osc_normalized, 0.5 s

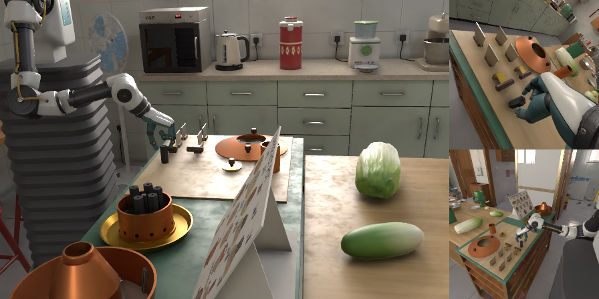R 422 -307 70, 0 0 -100, 94 34 0, 19, tips 15 23 124, 15 71 125, 7 43 74, -10 41 66, -22 39 60. Base. Camera 638 -1665 567, -1 93 -36, 100 0 -4

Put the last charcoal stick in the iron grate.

[-0.002, 0.000, -0.018, 0.000, 0.000, 0.000, 0.82, 0.001, 0.036, 0.000, 0.001, -0.037, 0.000, 0.000, 0.000, 0.000, 0.000, 0.000, 0.000, 0.000, 0.000, 0.000, 0.000, 0.000, 0.000]
